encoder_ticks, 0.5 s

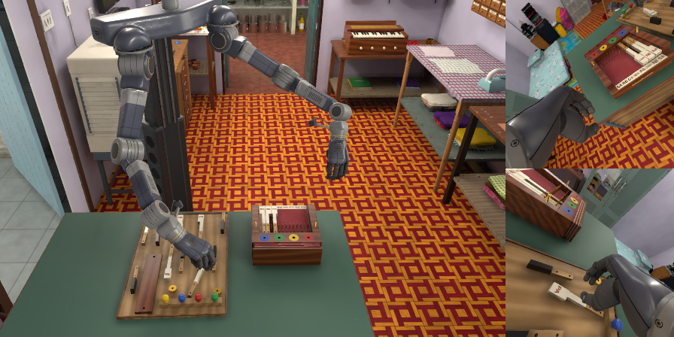R joints 54 37 -46 46 65 -53 -68, 555 -385 894, 7 3 -100, 88 47 7, 19, tips 15 30 124, 24 64 125, 7 64 125, -10 41 66, -21 39 60. L joints 23 63 -62 31 79 -62 -52, 647 198 991, -13 5 -99, -64 76 12, 20, tips 15 -29 124, 21 -64 125, 4 -64 126, -12 -65 122, -28 -67 109. Torso joints 778. Base. Camera 1282 -954 1890, -55 62 -56, 75 67 0
2661,2471,1530,2571,2793,1443,1275,19,15,30,124,24,64,125,7,64,125,-10,41,66,-21,39,60,2306,2760,1341,2404,2951,1340,1453,20,15,-29,124,21,-64,125,4,-64,126,-12,-65,122,-28,-67,109,778,0,0,2048

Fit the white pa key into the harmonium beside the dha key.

2663,2471,1541,2536,2810,1451,1231,19,15,30,124,24,63,125,7,64,125,-10,41,65,-21,39,60,2305,2760,1341,2402,2951,1339,1454,20,15,-30,125,21,-64,125,4,-65,125,-12,-65,122,-28,-67,109,778,0,0,2048
